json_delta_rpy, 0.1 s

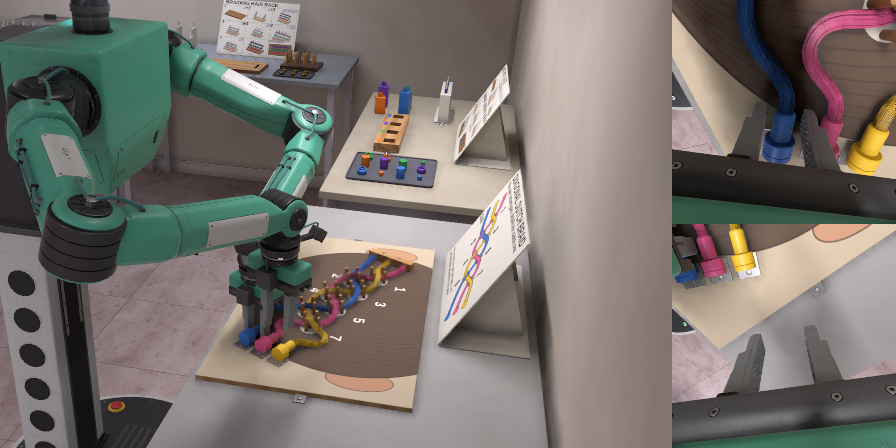R 506 -264 148, -1 0 -100, 90 -43 -1, 38. L 426 -121 20, 1 1 -100, 91 -42 0, 32. Base. Camera 782 -1389 882, -14 89 -42, 98 18 5

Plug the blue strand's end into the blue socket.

{"left": {"position": {"x": -1.4, "y": 3.3, "z": 12.2}, "grip": 0.35}}
